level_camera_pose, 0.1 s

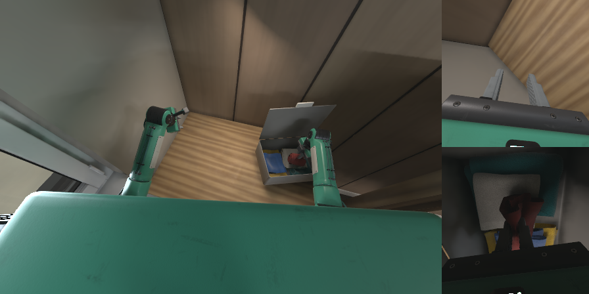R 469 779 424, 0 100 4, 17 4 -99, 12. L -220 596 523, 11 81 57, 19 54 -82, 42. Base. Head 3 58. Camera 1702, 0 85 53, 100 0 0
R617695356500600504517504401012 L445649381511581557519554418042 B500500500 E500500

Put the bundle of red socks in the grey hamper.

R617696357500600505517505401006 E499500
